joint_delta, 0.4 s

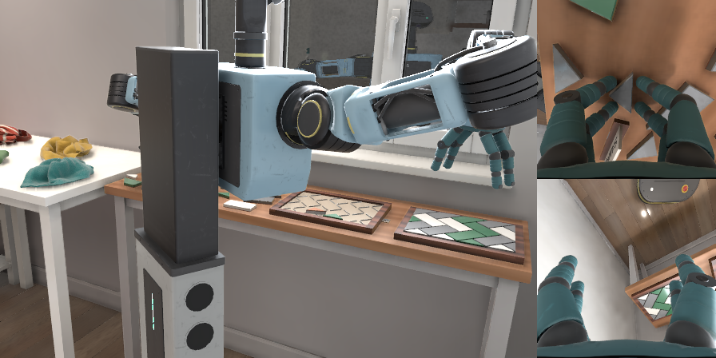R joints -10 107 29 126 114 -95 -48, 352 -311 275, 0 0 -100, 0 100 0, 112, tips 19 -66 131, 19 66 131, -19 66 131, -19 -66 131. L joints 96 123 -116 79 -90 69 5, 129 696 16, 0 0 -100, 66 75 0, 22, tips 18 19 131, 19 -19 131, -19 -19 131, -19 19 131. Torso joints 686. Base. Camera -443 -841 506, 52 81 -28, 84 -54 3

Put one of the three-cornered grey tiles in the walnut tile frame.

Rt500500500i500500500m500500500r500500500 L503498497495506501495491t500495500i500504500m500504500r500496500 B500500500
